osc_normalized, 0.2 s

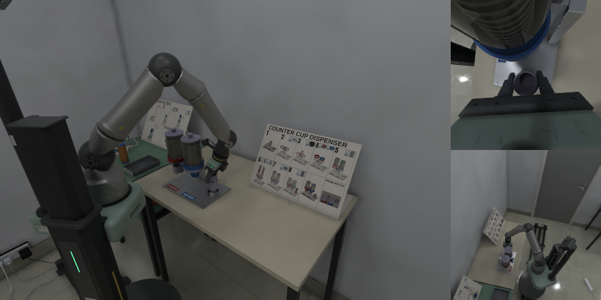R 295 -322 91, 13 40 -91, 95 -30 0, 45. Base. Camera -653 -601 700, 88 19 -44, 19 -98 -5

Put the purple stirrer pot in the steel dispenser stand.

[0.000, 0.001, -0.007, 0.000, 0.000, 0.000, 0.36, 0.000, 0.000, 0.000]
